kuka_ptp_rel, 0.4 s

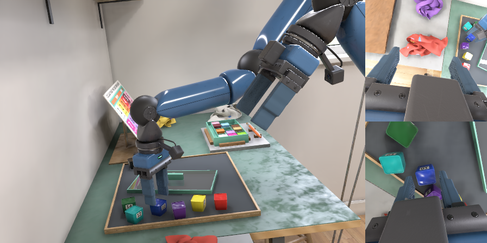R joints -6 37 49 0 -86 52, 635 -154 59, 0 0 -100, -72 -69 0, 47. L joints -11 3 139 0 -103 0, 495 131 313, 63 -13 -77, -20 -98 0, 94. Torso joints 720. Camera 750 650 457, -24 -94 -25, -96 27 -10

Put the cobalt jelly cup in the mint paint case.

R: PTP_REL {A1 0.01, A2 0.80, A3 -3.90, A4 0.00, A5 3.11, A6 0.00}
